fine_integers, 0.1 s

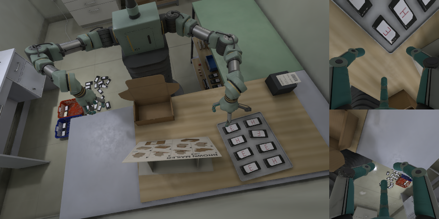R 465 -314 1059, 0 0 -100, -6 -100 0, 50, tips 0 -33 147, 28 16 147, -29 16 147. L 633 375 958, 12 -1 -99, 97 -19 12, 104, tips 0 64 147, 50 -28 147, -51 -29 147. Base. Camera 926 90 1785, -44 -4 -90, 17 98 -13
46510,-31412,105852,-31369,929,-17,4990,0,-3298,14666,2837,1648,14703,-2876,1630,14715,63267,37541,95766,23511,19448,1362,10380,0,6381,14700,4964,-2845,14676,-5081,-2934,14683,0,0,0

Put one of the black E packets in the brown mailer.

46500,-31415,105854,-31365,929,-13,5021,0,-3398,14681,2818,1666,14753,-2916,1637,14701,66415,41130,93419,20597,21807,2167,8548,0,5581,14700,3964,-2245,14676,-4081,-2334,14683,3,5,-1
